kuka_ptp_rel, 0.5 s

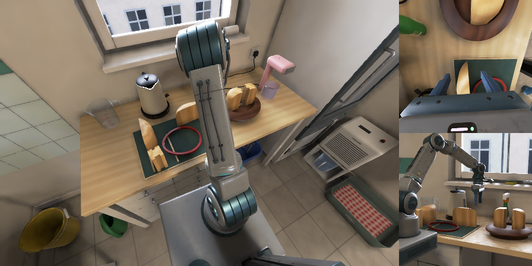R joints -2 34 -25 89 15 61 55, 593 -149 179, 0 -1 -100, -99 -14 0, 73. Torso joints 573. Base. Head -22 53. Camera -8 122 696, 56 -23 -80, -37 -93 0

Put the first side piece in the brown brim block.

PTP_REL {A1 -8.85, A2 -0.03, A3 1.49, A4 3.07, A5 -0.70, A6 -3.23, A7 8.33}
